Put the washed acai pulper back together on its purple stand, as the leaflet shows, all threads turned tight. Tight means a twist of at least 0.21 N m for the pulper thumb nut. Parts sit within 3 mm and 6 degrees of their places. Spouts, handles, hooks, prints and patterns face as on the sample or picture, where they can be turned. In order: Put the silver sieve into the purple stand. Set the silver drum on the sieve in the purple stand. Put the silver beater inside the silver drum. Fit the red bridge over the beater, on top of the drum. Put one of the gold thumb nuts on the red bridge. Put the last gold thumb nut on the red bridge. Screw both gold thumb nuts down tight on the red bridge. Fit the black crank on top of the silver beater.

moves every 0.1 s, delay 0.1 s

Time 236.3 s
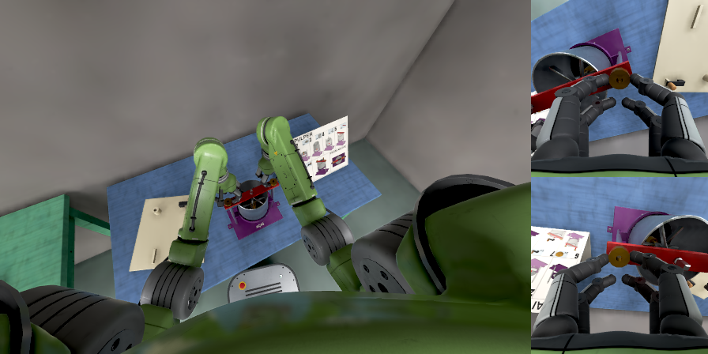C561 R505660339499600500418499442027t516479646i518521647m482511643r482486643e537618271 L465660319500600500400500491027t520521646i518478647m482487643r482512643e452618245

Rt502494500i500507500m500515503r500488503 Lm500487503r500514503
Rt502498500i500502500m500512502r500491502 Lt499503501i500498500
Rt501501500r500495501 Lt499498500m500495501r500505501
Ri500499500m500502501 L500499499
R500500499
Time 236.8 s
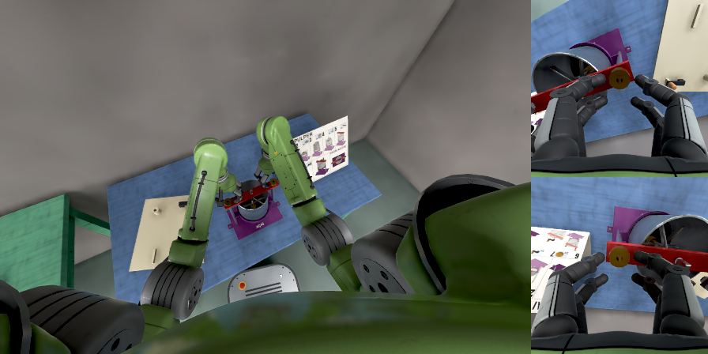C561 R505660339499600500418499443038t518473646i518527646m482527646r482473646e537618271 L465660319500600500400500491038t519527647i518473647m482473646r482527646e452618245

hold
hold
hold
Rm500499500r500501500 Lm500501500r500500501
hold
R501500499 Lr500499500
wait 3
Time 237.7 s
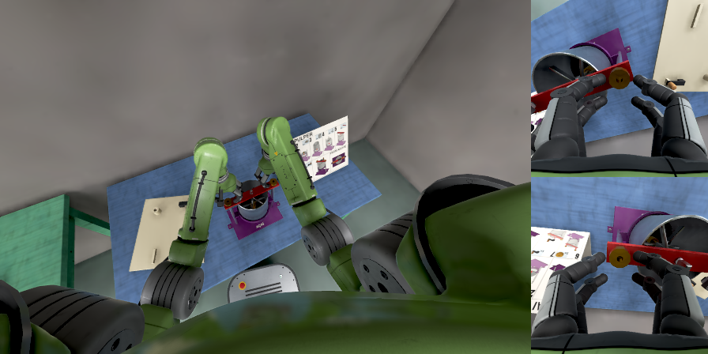C561 R506661339499600500418499443038t518473646i518527646m482527647r482473646e537618271 L465660319500600500400500491037t518526646i518473647m482473646r482526646e452618245

R500493499 L500493498
R499486499t500498500i500501500m500501500r500498500 L500486497
R500483500 L499484497500499500500
R502484500500501500500 L496486499500497500500
R510489502500503500500i500501500m500501500 L485492502500490500500
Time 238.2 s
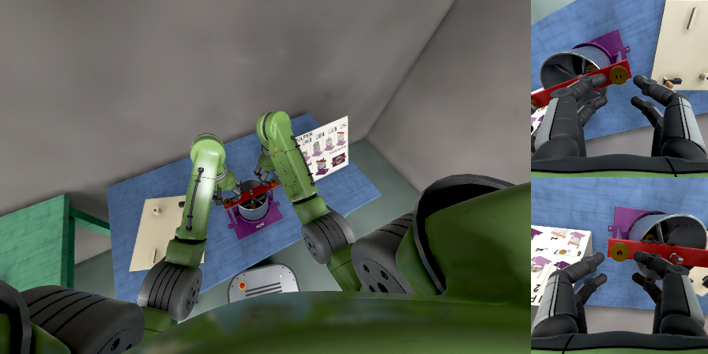C561 R506654339499600500418499443040t518471646i518528646m482528647r482472646e537614272 L465655318500600501401500489037t518526646i518473647m482473646r482526646e452614245

R519495505500506500500 L471499506500482500500
R532498510500511500500e503498501 L456508509500473500500e493506507
R542498514500514499500 L447517511500466500500
R545498514500515499500 L444527511500465500500
R542497513500514499500 L445535511500465501500
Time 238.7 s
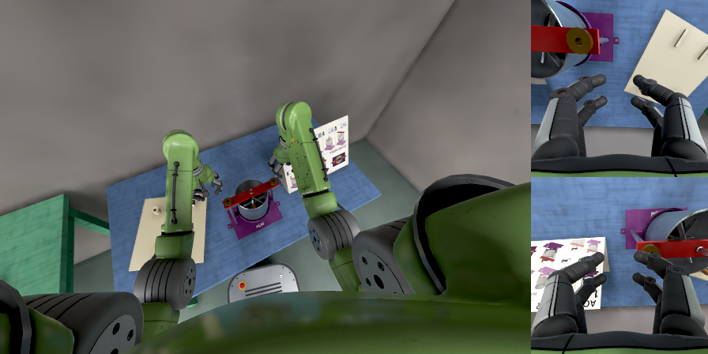C561 R524652345499600500408499461041t518471646i518528646m482528647r482471646e541612273 L441660324501600500419501442037t518526646i518473647m482473646r482526646e448616249

R530498508500510499500 L446539510501466501500
R518499504500506499500 L446539510501466501500
R508499501 L446539510501466501500
R502499500 L446540510501467501500
L446540511501467501500
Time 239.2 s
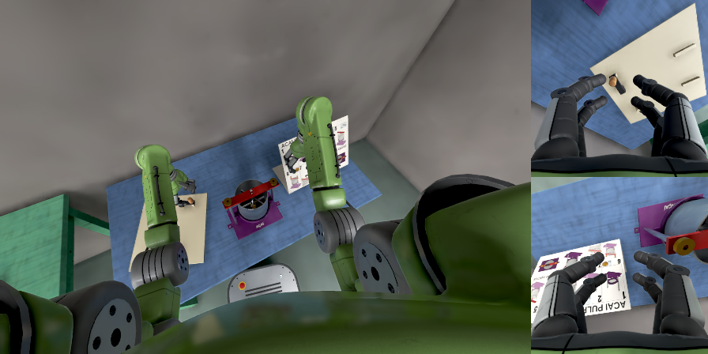C561 R533651348500600500404500471041t518471646i518528646m482528647r482471646e543612275 L412682330501600499469500405037t518526646i518473647m482473646r482526646e439622258

L449540511501468502500
L459539508501474502500
L471534505501481501500
L484522503501490501500
L495510501501497502500
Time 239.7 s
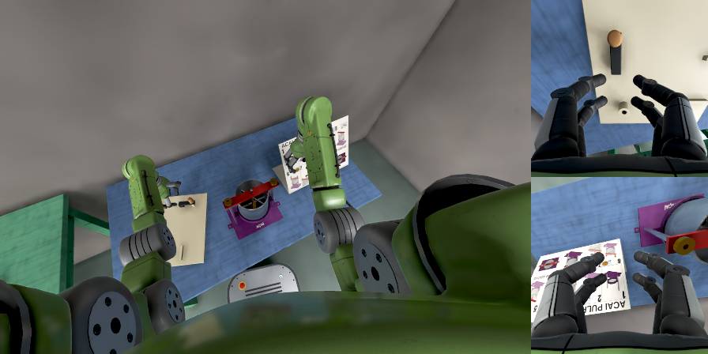C561 R533651348500600500404500471041t518471646i518528646m482528647r482471646e543612274 L393701333501600499511499401037t518526646i518473647m482473646r482526646e429623267

hold
hold
hold
hold
hold
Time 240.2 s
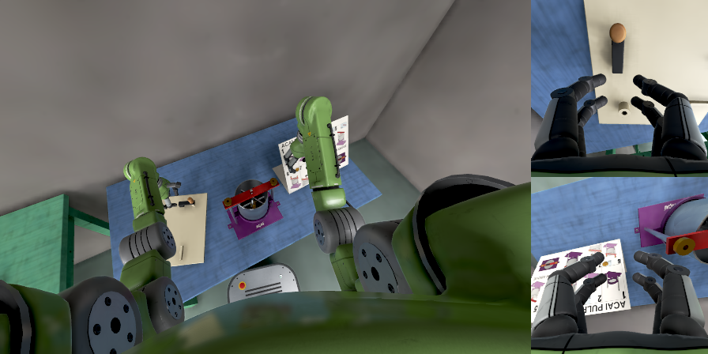C561 R533651348500600500404500471041t518471646i518528646m482528647r482471646e543612275 L392702334500600500511500401037t518526646i518473647m482473646r482526646e429624267

hold
L501499499
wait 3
L501500500
L501502500
L500503500
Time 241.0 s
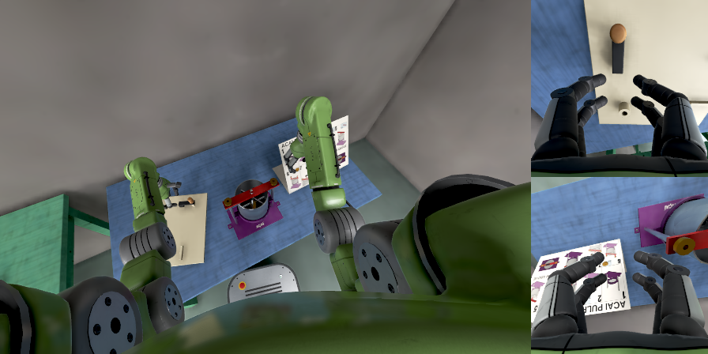C561 R533651348500600500404500471041t518471646i518528646m482528647r482471646e543612275 L392702334500600500511500401037t518526646i518473647m482473646r482526646e429624268

L499504501500500499500
L499505501
L500507500
L501514499
L501520500
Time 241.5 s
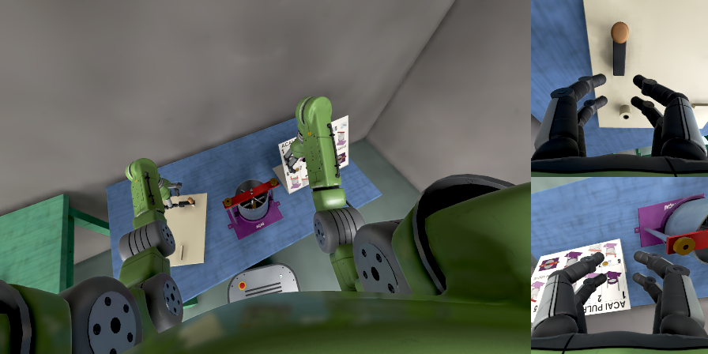C561 R533651348500600500404500471041t518471646i518528646m482528647r482471646e543612275 L392707335501600500511500401037t518526646i518473647m482473646r482526646e428624269

L501525499
L500525499
L500518499
L500508499
L501502499
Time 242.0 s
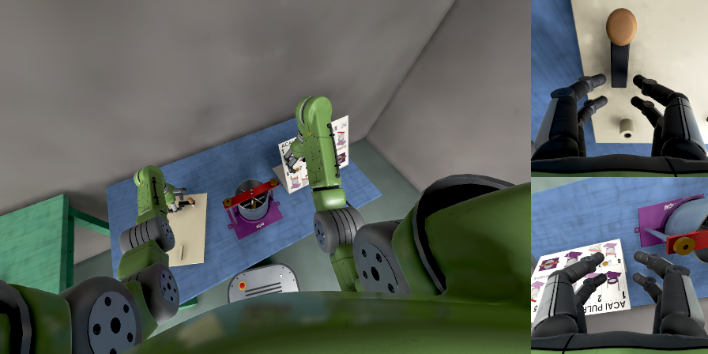C561 R533651348500600500404500471041t518471646i518528646m482528647r482471646e543612275 L392717335501600499511499401037t518526646i518473647m482473646r482526646e426625272

hold
hold
hold
Lt500498500i500503500m500502500r500498500
Lt500495500i500505500m500504500r500495500
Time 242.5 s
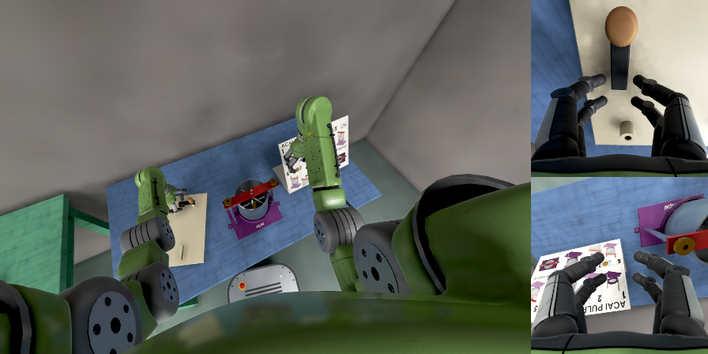C561 R533651348500600500404500471041t518471646i518528646m482528647r482471646e543612275 L392718335501600500511500401036t518526646i518474647m482474646r482526646e426626272

Li500505500
Lt500495500i500505500m500504500r500495500
Lt500495500i500505500m500504500r500495500
Lt500495500i500505500m500504500r500495500
Lt500495500i500505500m500504500r500495500
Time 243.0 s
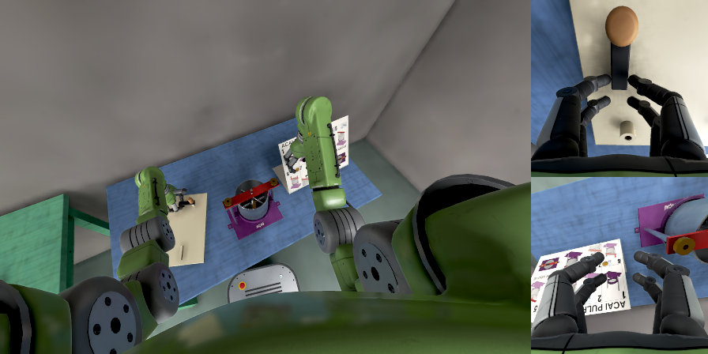C561 R533651348500600500404500471041t518471646i518528646m482528647r482471646e543612275 L392718335501600500511500401021t518518646i518481647m482480646r482519646e426626272

Lt500495500i500505500m500504501r500495500
Lt500501500i500500499m500504501r500495500
Li500500499m500504500r500495500
Lm500506499r500495500
Lm500506500r500495500
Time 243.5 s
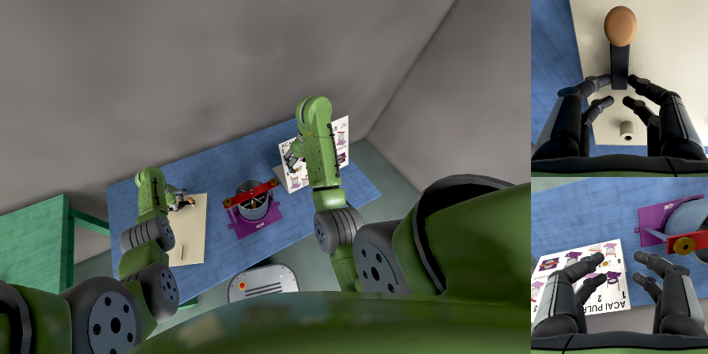C561 R533651348500600500404500471041t518471646i518528646m482528647r482471646e543612275 L392718335501600500511500401021t518518647i518481647m482486647r482511647e426626272

Lm500505500r500495500
Lm500505500r500495500
Lm500505500r500495500
Lm500505500
Lt500492497i500511496m500510495r500490495
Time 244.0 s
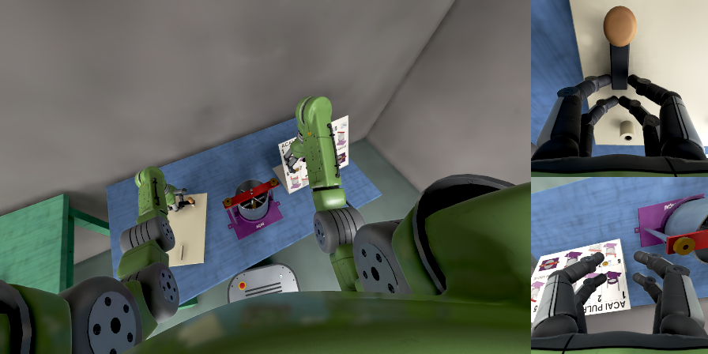C561 R533651348500600500404500471041t518471646i518528646m482528647r482471646e543612275 L392718335501600500511500401020t518518647i518482646m482492647r482506647e426626272

Lt500479491i500529487m500527484r500473483
Lt500469483i500541474m500539469r500460468
Lt500468481i500543471m500541467r500459466
Lt500469482i500543472m500540468r500460467
hold
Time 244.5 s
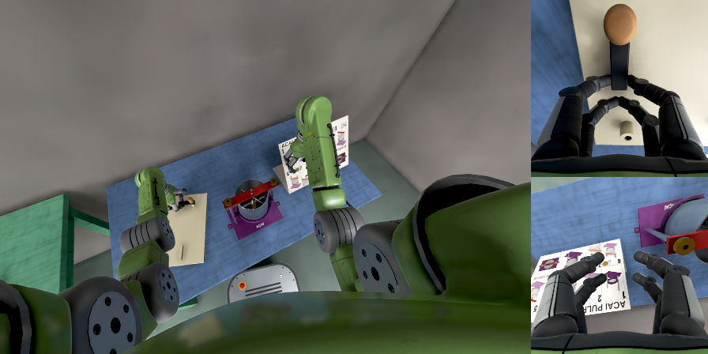C561 R533651348500600500404500471041t518471646i518528646m482528647r482471646e543612275 L392718335501600500511500401015t518515645i518484646m482495645r482504645e426626272

hold
L500492499
L500483499
L501472499
L503463499
L509459498500499500500
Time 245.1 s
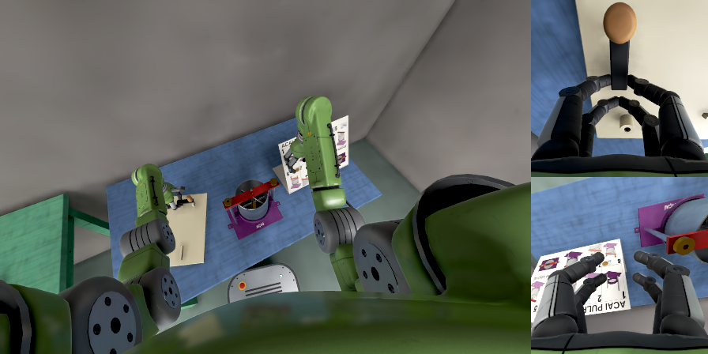C561 R533651348500600500404500471041t518471646i518528646m482528647r482471646e543612275 L392709334500600500511500401015t519515645i518484646m482495645r482504645e428624269

L518458497500498500500e512496489
L531459495500497500500e517499486
R501499499 L542460494500495499500
L549462492499494499500
L551463492499494499500
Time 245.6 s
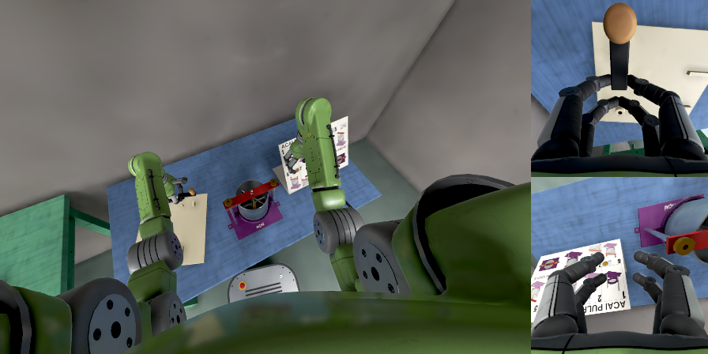C561 R533653348500600500404500471041t518471646i518528646m482528647r482471646e543612275 L407688333500600501517501402015t519515645i518484646m482495645r482504645e438624259

L551464492499495499500
L552464493499495499500
L552464493499494499500
L552464492499494499500
L552466492499494499500e512487494
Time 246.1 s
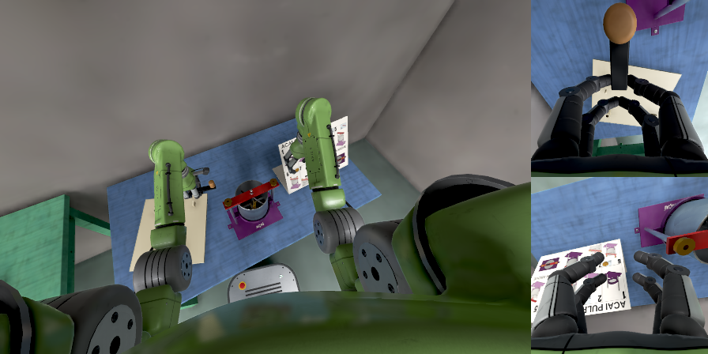C561 R533653348500600500404500471041t518471646i518528646m482528647r482471646e543612275 L434669329499600501527501404015t519515645i518484646m482495645r482504645e447616252

L553468492499494499500e511494498
L556474492499494499500e512496500
L558479492500493499500e513496502
L558484491500493499500e513495503
L555488491499494499500e513496506
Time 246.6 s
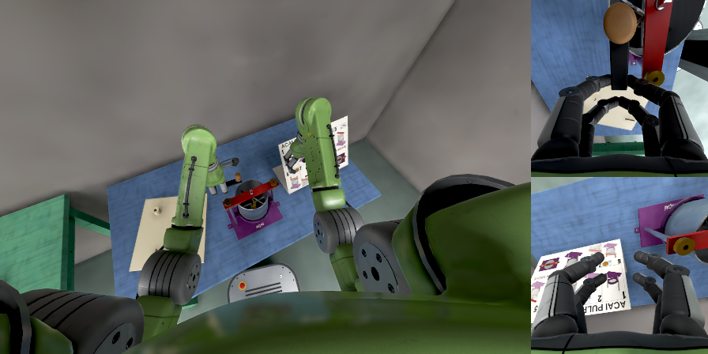C561 R533652348500600500404500471041t518471646i518528646m482528647r482471646e543612275 L464654325499600501539501408015t519515645i518484646m482495645r482504645e453613251

L546493493499495499500
L535497495499496499500
L520498496
L509499497500499499500
hold
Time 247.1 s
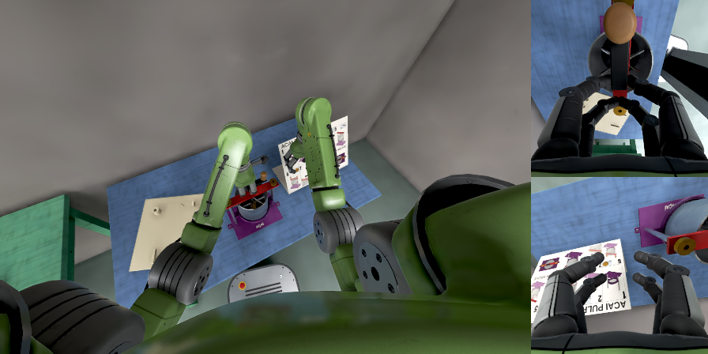C561 R533652348500600500404500471041t518471646i518528646m482528647r482471646e542612275 L483651322499600500545500411015t519515645i518484646m482495645r482504645e457611253

hold
L499499499
hold
hold
hold
L500500499501500499500
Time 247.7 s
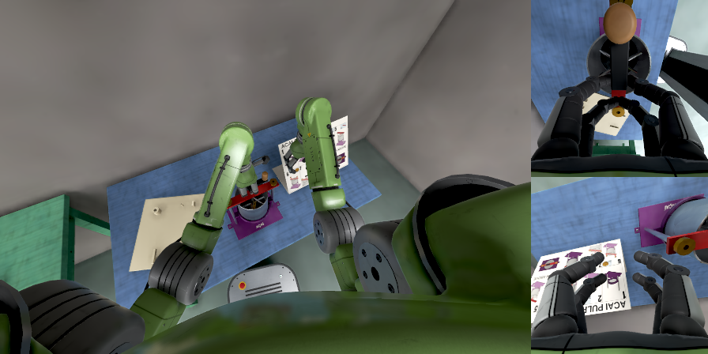C561 R533652348500600500404500471041t518471646i518528646m482528647r482471646e543612275 L483651322500600500545500411015t519515645i518484646m482495645r482504645e458611253

L499502499502500498500
L499504498
L500504498502500499500
L500504499502501499500
L500504499
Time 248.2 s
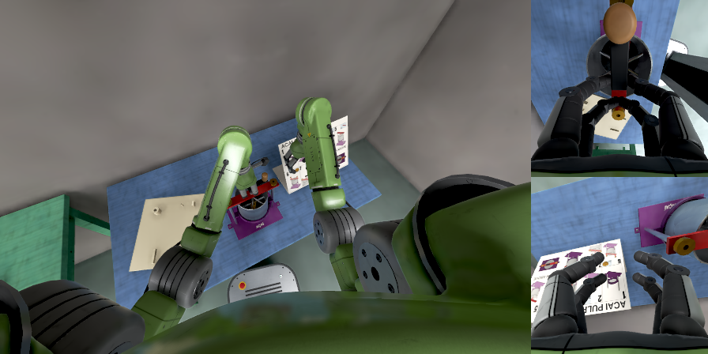C561 R533652348500600500404500471041t518471646i518528646m482528647r482471646e543612275 L483653322502600503544502410015t519515645i518484646m482495645r482504645e457614251

L499504499
L500504499
L500504499
L500504498
L499505498
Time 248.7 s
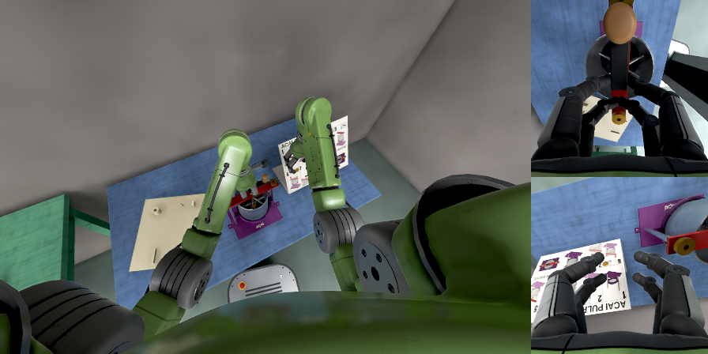C561 R533652348500600500404500471041t518471646i518528646m482528647r482471646e543612275 L483656322503600503544502410015t519515645i518484646m482495645r482504645e457615251

L500505499
L500506499
L500499499500500500500
L499499499
hold
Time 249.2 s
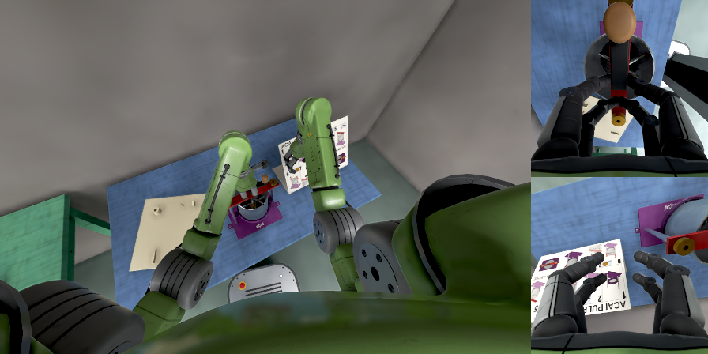C561 R533652348500600500404500471041t518471646i518528646m482528647r482471646e543612275 L483656322503600503544502410015t519514645i518484646m482495645r482504645e457615251

hold
L500499498
hold
hold
L499501499
L499503499
